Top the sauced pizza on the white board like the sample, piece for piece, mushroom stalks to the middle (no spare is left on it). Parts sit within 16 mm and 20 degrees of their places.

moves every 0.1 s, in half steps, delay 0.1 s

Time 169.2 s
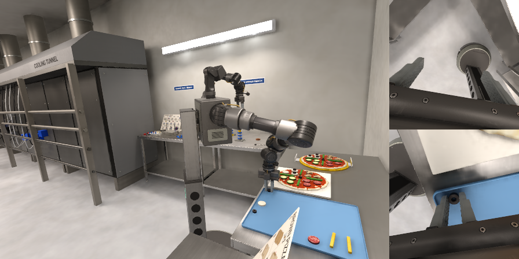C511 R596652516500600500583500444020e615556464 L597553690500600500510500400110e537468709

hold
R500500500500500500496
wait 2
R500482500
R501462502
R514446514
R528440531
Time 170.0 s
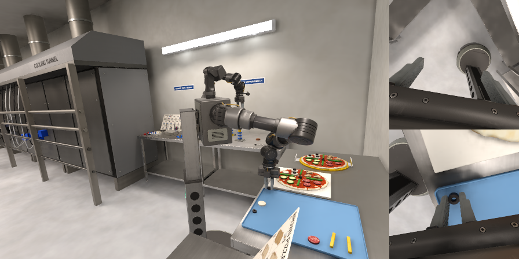C511 R596647517500600500583500444020e615553464 L597553690500600500510500400110e537468709

R548444553
R564456568e539448569
R574468578
R577476579
R577482579
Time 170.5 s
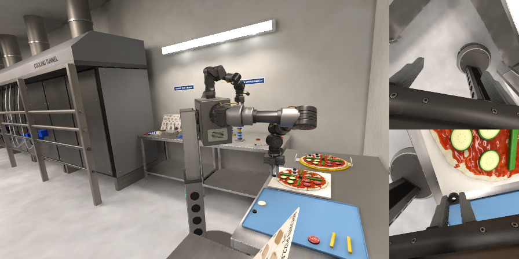C511 R611635532500600500583500444020e624541478 L597553690500600500510500400110e537468709

R577488579
R575494582
R575498582
R572502577
R564508568
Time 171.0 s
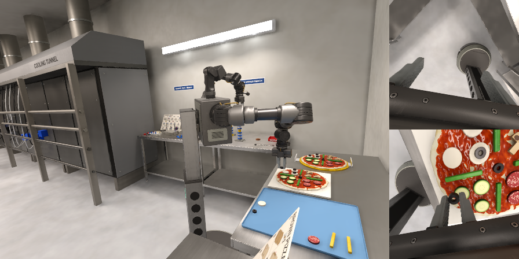C511 R631633553499600500583500444020e630538496 L596553690500600500510500400110e537468709

R550514552
R533516535
R519512517
hold
hold
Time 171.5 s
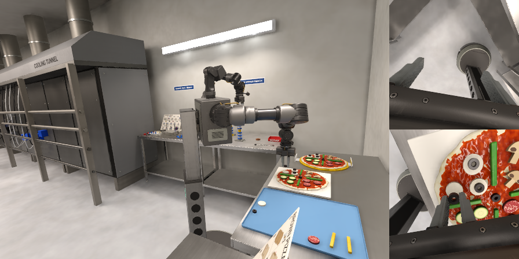C511 R641636563500600500583500444020e631540509 L597553690500600500510500400110e537468709

hold
hold
R500516500
R500532500e499516509
R498538501
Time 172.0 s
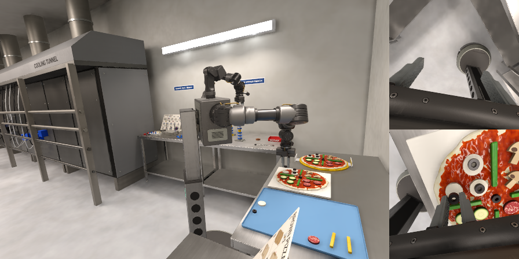C511 R641638563500600500583500444020e631541509 L596553690500600500510500400110e537468709

R500534500
R497524499
R499512498500500500510
R499504498500500500507
R500502500
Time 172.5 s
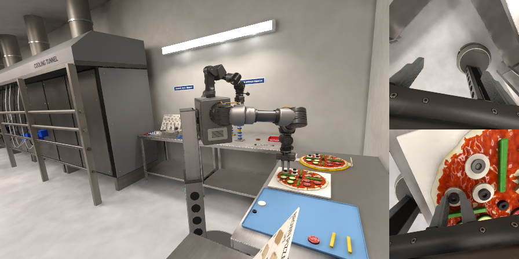C511 R640645563500600500583500444028e631545511 L597553690500600500510500400110e538468710

hold
hold
hold
R500478500
R501458497
R509446497
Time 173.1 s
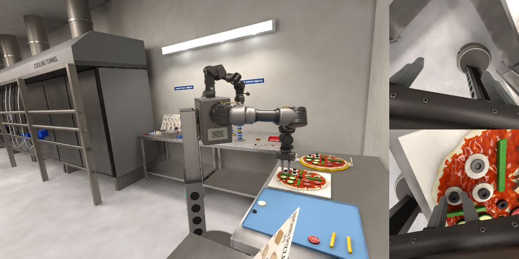C511 R641642563500600500583500444027e631545511 L597553690500600500510500400110e538468710

R519446493500500500540
R532430489500500500540
R541414485500500500540
R547402483500500500540e496414495
R545402484500500500540e492408496
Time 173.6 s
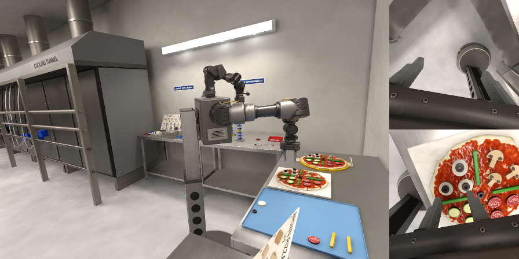C511 R648624560500600500583500444054e631533507 L597553690500600500510500400110e538468710

R545400484500500500540
R545404484500500500534e487424500
R541412485e486426507
R536426487e486440509
R528440490
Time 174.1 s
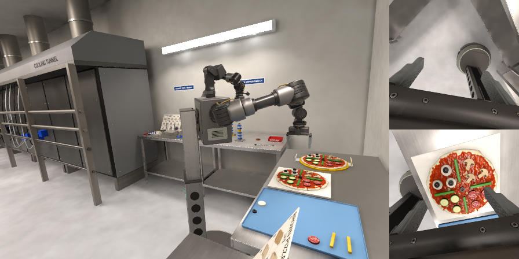C511 R659600556500600500583500444110e628512507 L596553690500600500510500400110e538468710

R521456493
R511476494
R505492496
hold
R500500500
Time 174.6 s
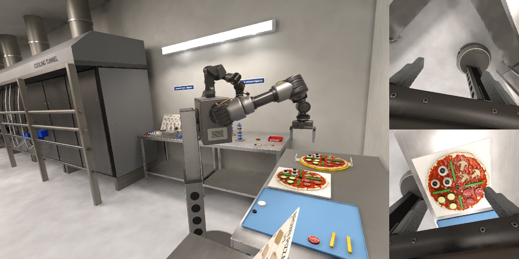C511 R663592555500600500583500444110e627505508 L596553690500600500510500400110e538468710

hold
hold
hold
hold
hold
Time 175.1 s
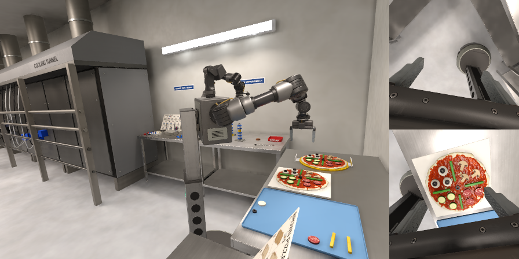C511 R663592555500600500583500444110e627505508 L596553690500600500510500400110e538468710

hold
hold
hold
hold
hold
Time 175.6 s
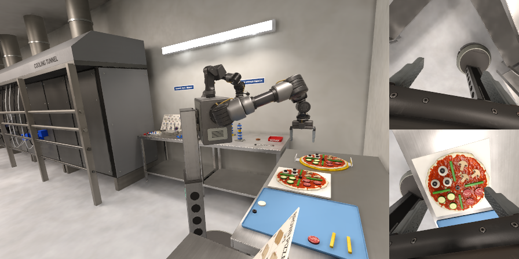C511 R663592555500600500583500444110e627505508 L597553690500600500510500400110e538468710

done
